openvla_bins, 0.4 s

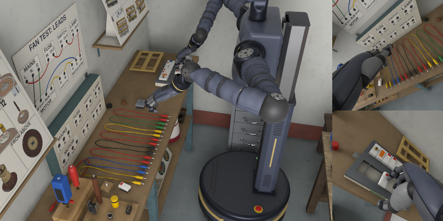R 104 -235 2012, 14 79 59, -95 -5 29, 34, tips 15 13 124, 16 81 126, 7 43 74, -10 40 66, -21 39 59. L -6 -3 1408, 3 78 63, 98 9 -17, 0, tips 64 -96 80, 23 -80 105, 5 -84 111, -13 -78 106, -31 -69 91. Base. Camera 1947, -3 -78 -63

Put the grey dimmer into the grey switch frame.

102 135 101 128 124 130 102 128 126 128 126 127 127 128 128 128 128 128 128 128 128 128 128 128 128 128 128 128 0 128 128 128 128 128 128 128 128 128 128 128 128 128 128 128 128 128 128
